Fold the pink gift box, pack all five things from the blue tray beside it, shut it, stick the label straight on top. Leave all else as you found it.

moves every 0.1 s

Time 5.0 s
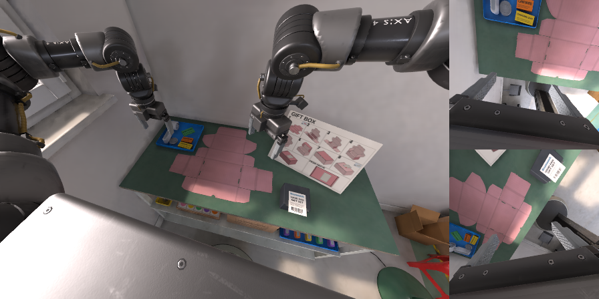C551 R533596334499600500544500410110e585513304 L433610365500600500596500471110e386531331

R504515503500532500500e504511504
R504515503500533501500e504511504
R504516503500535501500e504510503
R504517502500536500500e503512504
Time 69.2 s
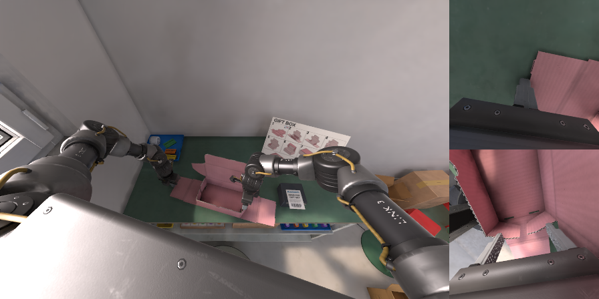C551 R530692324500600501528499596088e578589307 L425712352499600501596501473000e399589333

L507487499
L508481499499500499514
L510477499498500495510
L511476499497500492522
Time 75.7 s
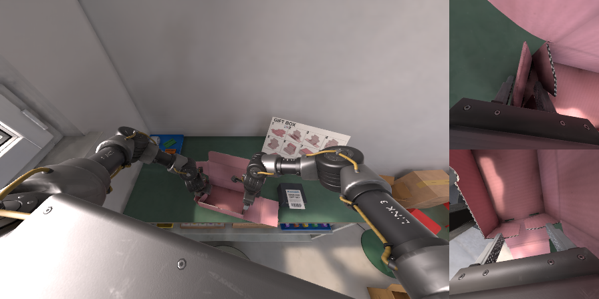C551 R531691324500600501528499596087e580588307 L472707343507597525596500473042e419598337

L496462502e489476509
L494455501e488471510
L487456502e483469508
L480462503498500501460e476473503
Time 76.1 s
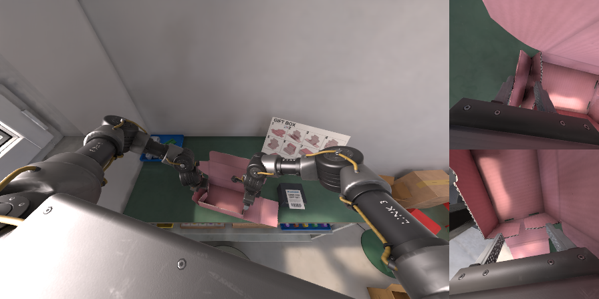C551 R531691324500600501528499596087e579588307 L469690343507596526596500473042e413588340

L468477504492501501460e467475497
L461495504485501501460e466480493
L465506505481500500464e476486494
L477510506482500500500
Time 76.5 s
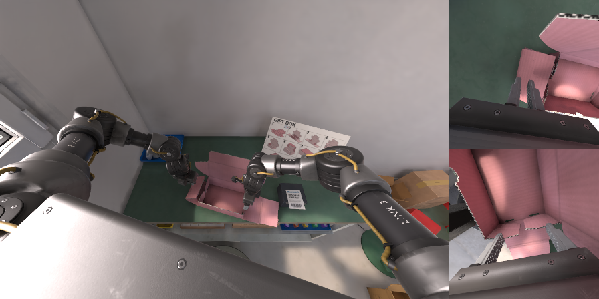C551 R531691324500600501528499596087e580588307 L457684343507599512596497473014e401580339

L490507505488501500500
L498503502
hold
hold
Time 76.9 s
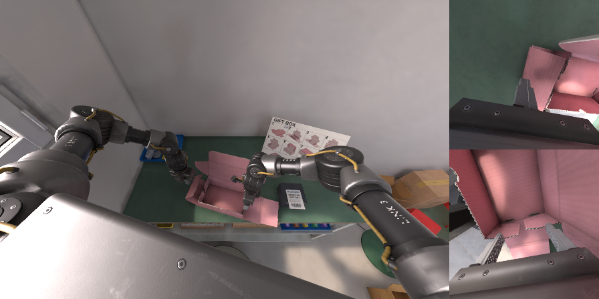C551 R531691324499600501528499596087e579588307 L453686344507600498596493473000e400579338

hold
hold
hold
L501501502
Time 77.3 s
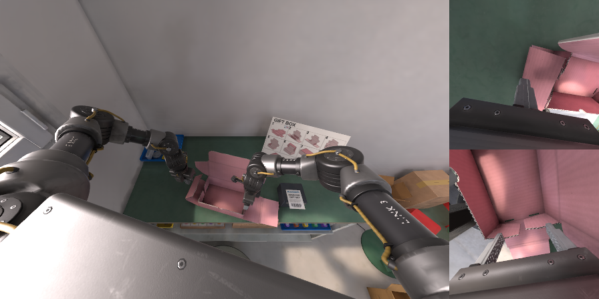C551 R531691324500600501528499596087e580588307 L453687344507600498596493473000e400579338

hold
hold
hold
L501501502e504496503
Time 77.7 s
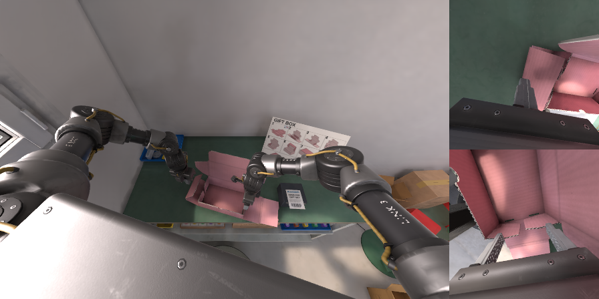C551 R531691324499600501528499596087e580588307 L453687345507600498596493473000e400579339

Le507491506
Le511487509
Le513485510
Le512485509
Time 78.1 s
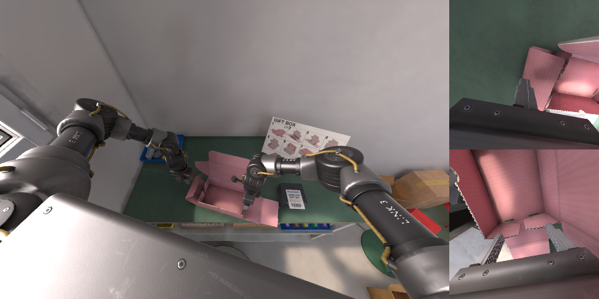C551 R531691324499600501528499596087e580588307 L453687345507600499596493473000e404574342

hold
L499501501
L500501501
hold
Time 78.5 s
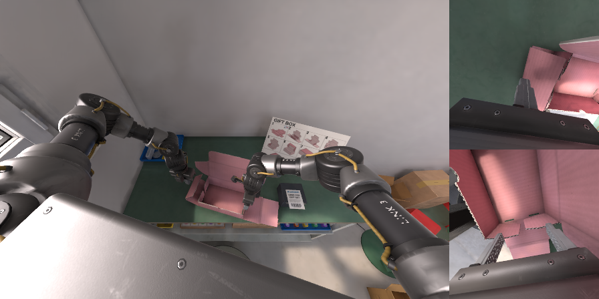C551 R531692324499600501528499596087e580588307 L453687345507600499596493473000e406572343

hold
L503500499497500493540
L505498498495500486540e469506484
L503500499494499482540
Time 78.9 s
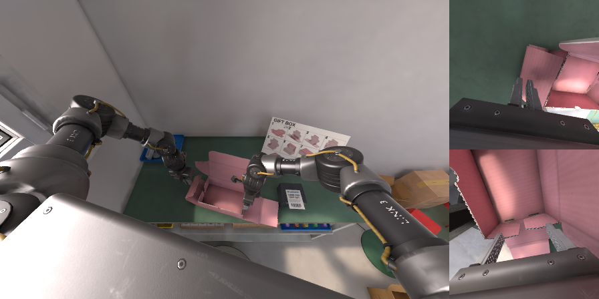C551 R531692324499600501528499596087e579588307 L454686344516599495595483473016e400573340

L501503501494499481539
L501507501495500482500
L503509501496500483500
L504512501496500484500
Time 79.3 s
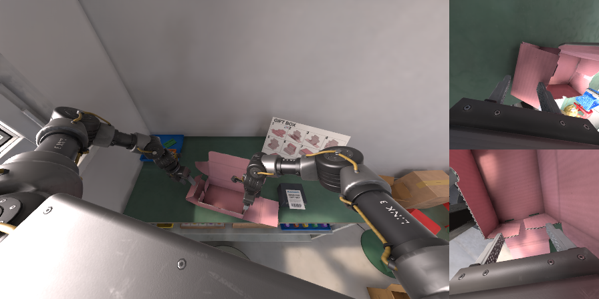C551 R531692324500600501528499596087e580588307 L455688344540591488588458476055e391578333

L504514501496500484500
L503516500496500484500
L503518499495500484500
L508518499495500484500
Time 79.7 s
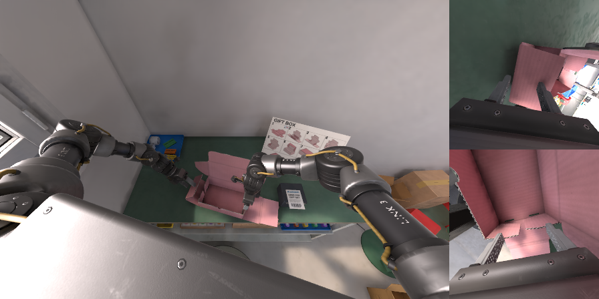C551 R531692324499600501528499596087e580588307 L456694343557580484578441478055e390586329

L513515498496500485500
L514504497498499493500
L514493497501499503500e501491506
L511489499503500508500e500483510
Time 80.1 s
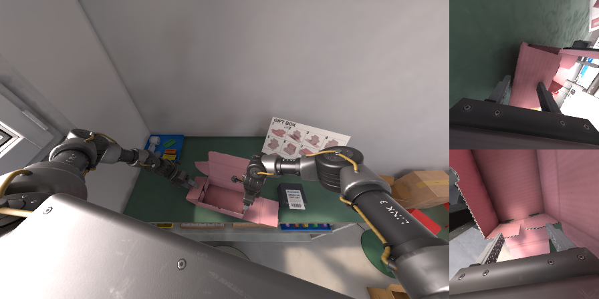C551 R531691324500600501528499596087e580588307 L461696342567571481569430481055e392591328

L508493500503500510500
L505496500502500511500
L507496500503501511500
L513495497504502513500
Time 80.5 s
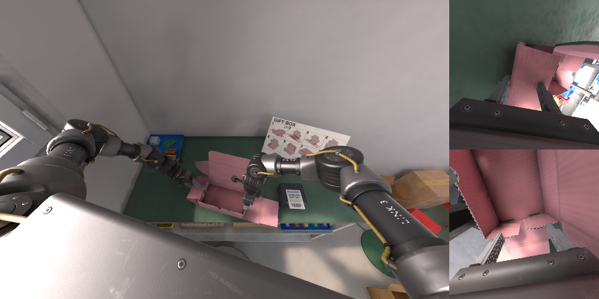C551 R531691324500600501528499596087e580588307 L464694341556581484578442478055e393586332

L520493495506503516500
L524494493506504517500
L525497493507505518500
L524501493506505518500
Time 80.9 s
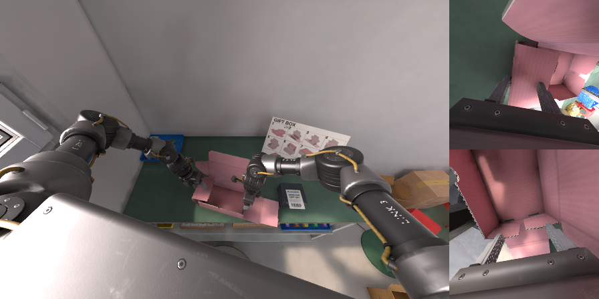C551 R531691324500600501528499596087e580588307 L472691338535593490588463470055e404583339

L522504494506505517500
L514510497505503514500
L508516500505501511500e531514503
L500521504508500505500e510519495
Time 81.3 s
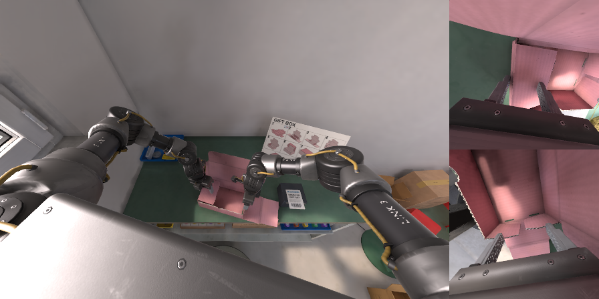C551 R531691324499600501528499596087e579588307 L478693337517598496592483464055e420585344

L497522508512500499485
L494523511514497497500
L494522511514494498472
L495521510512492503500
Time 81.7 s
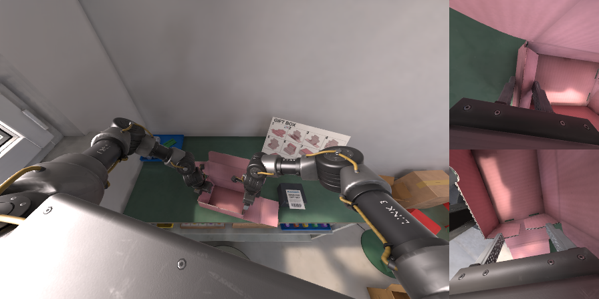C551 R531691324500600501528499596087e580588307 L476703340516597515593490465029e418593340

L496520508509493507486
L497518507505494507500
L499516504501496504493
L499516503500498501495
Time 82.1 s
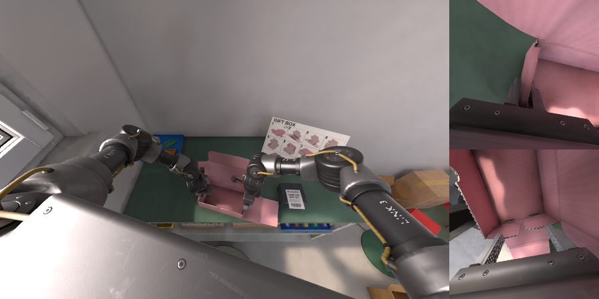C551 R531691324499600501528499596087e579588307 L474708342507596525596500472016e422599338

L500516502e507507498
L500514501499500500500e506505499
hold
hold
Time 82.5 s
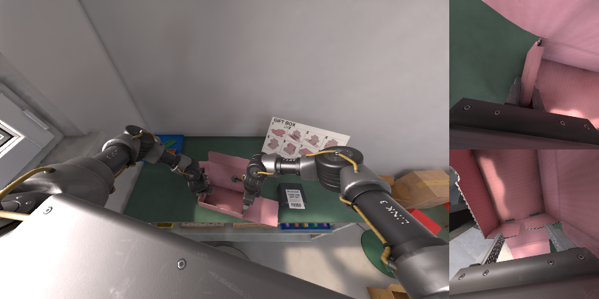C551 R531691324499600501528500596087e579588308 L474709343506597524597501474015e424599339

hold
hold
hold
hold
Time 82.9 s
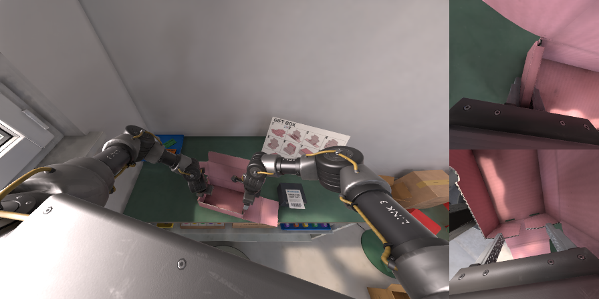C551 R531691324499600501528500596087e580588307 L474710343506597524597501474015e424599339

hold
L501510503501501499492
L501510502501501499492
L501510502501501499485e497509494
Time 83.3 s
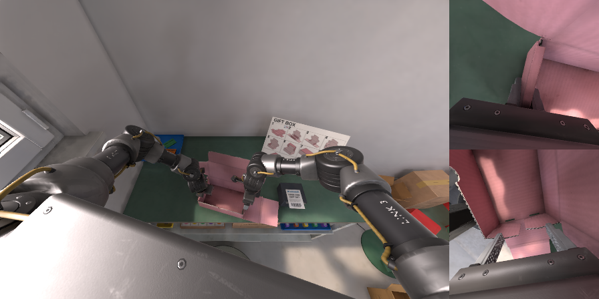C551 R531691324499600501528500596087e580588307 L474710343506597524596500474011e424599339

Le497509494
hold
hold
hold
hold
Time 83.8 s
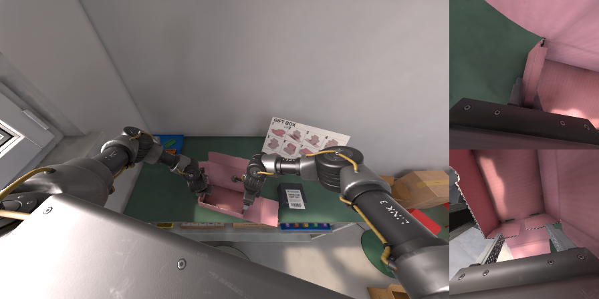C551 R531691324499600500528500596087e580588307 L474710343506597524596501474009e423600338

L503510502501500499507
L503511502
L503513502
L503514502
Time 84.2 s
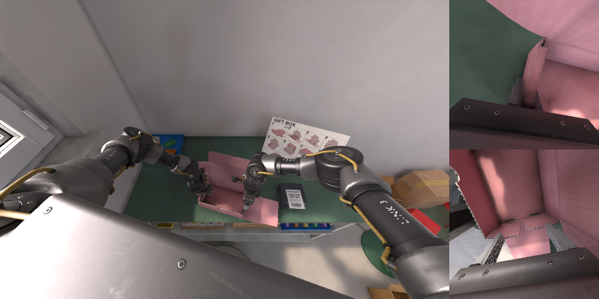C551 R531691324499600500528500596087e580588307 L474710343506597524596501474010e423600338

R502510499 L503516502
R503501499 L503517502
R506494497499500499505 L503518502502501499515
R515500496e514495499
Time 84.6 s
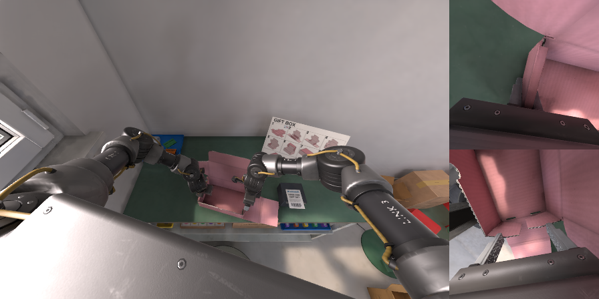C551 R532691323500600500528500596088e581588308 L474710343505597523596501474010e423600338

R522512494500500500500e517501496 L503518502
R518523496e511511493 L503518502502500499495
R508524500
R502517502500499500500
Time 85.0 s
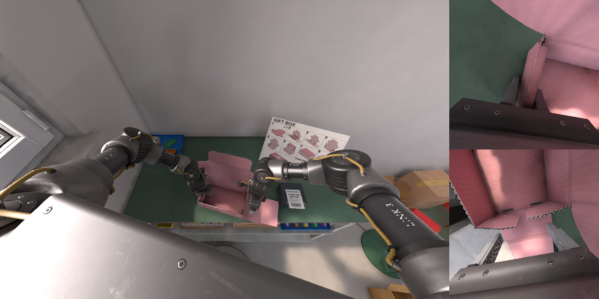C551 R538697321500600500528500596092e585591305 L474710342506597522596500473017e422600338

L502518503504500500505
hold
hold
L503518503
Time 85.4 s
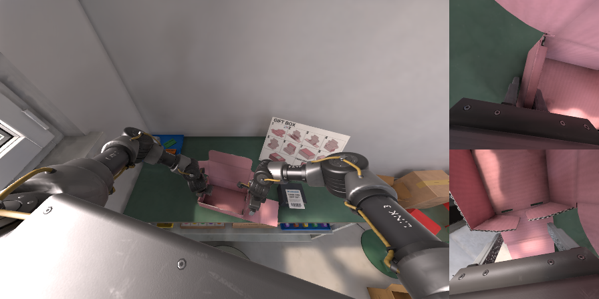C551 R538698320500600500527500596092e585592305 L474711342506597522596500473022e423600338

R500502504 L503517503
L503515503
L503514503
L503513503
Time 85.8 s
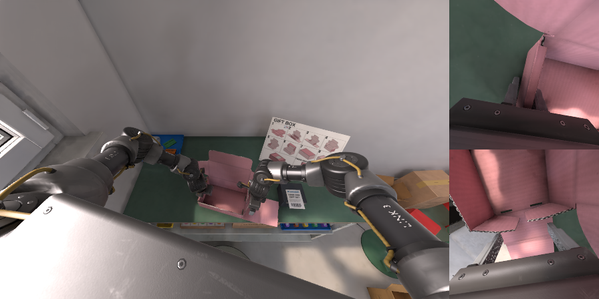C551 R538698320500600500527500596092e585592305 L474710342507597522596500473022e423600338

hold
L503514503503499500500
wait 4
R501503503
R501503504
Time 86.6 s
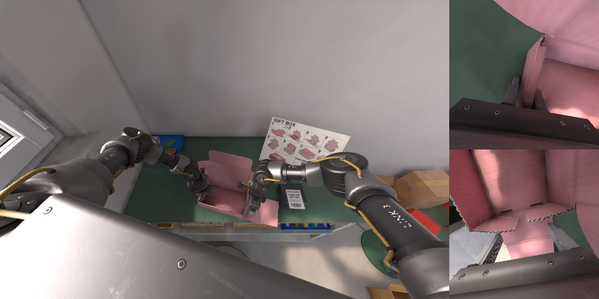C551 R538698321500600500527500596092e585592305 L474710342507597522596499472022e423600338

hold
hold
R499502503
R495506505
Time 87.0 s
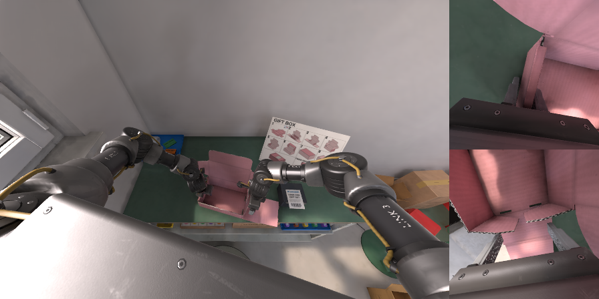C551 R538699321500600500527500596092e584592305 L474710342507597522596499472022e422600338

R490510506499500500504
R485510507
R481507507500500500511
R478504508
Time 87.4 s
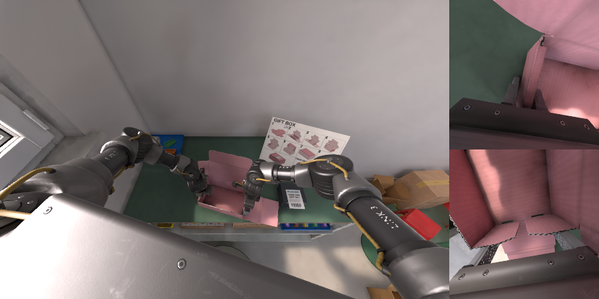C551 R532702323500600500527500596104e577595305 L474710342507597522596499472022e422600338

R475503509500500500504
R472502509
R473501509 L502514503
R478501508
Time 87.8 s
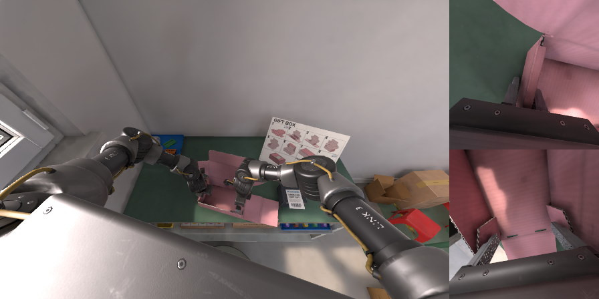C551 R523702325500600500527500596107e567596305 L474710342507597522596499472022e422600338

R485500507500500501490
R498493503500500501490
R509484500500500500490e516486507
R519473498e528478510
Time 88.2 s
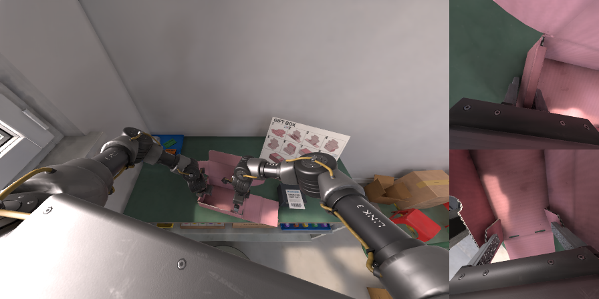C551 R521697326500600501527499596108e566594306 L474710342507597522596500472022e423600338

R524468497e534476509
R524475497e532481505
R521486497499502500460
R520492496499508500460
